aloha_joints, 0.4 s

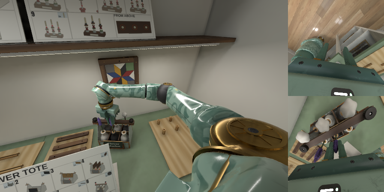R joints 78 36 -77 86 -140 112 -107, 522 -210 1016, 0 0 -100, -88 -47 0, 14. L joints 98 93 -106 98 -120 94 -109, 343 558 1014, 0 1 -100, 100 6 0, 48. Torso joints 408. Base. Head -45 34. Camera 106 -62 1464, 59 -59 -56, -71 -71 0
[1.710, 1.618, -1.846, 1.713, -2.102, 1.634, -1.895, 0.44, 1.359, 0.635, -1.343, 1.494, -2.445, 1.961, -1.869, 0.13, 0.408, 0.000, 0.000, 0.000, -0.784, 0.594]

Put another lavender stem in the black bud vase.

[1.711, 1.618, -1.846, 1.713, -2.102, 1.635, -1.895, 0.44, 1.359, 0.633, -1.343, 1.491, -2.445, 1.960, -1.870, 0.28, 0.408, 0.000, 0.000, 0.000, -0.783, 0.594]
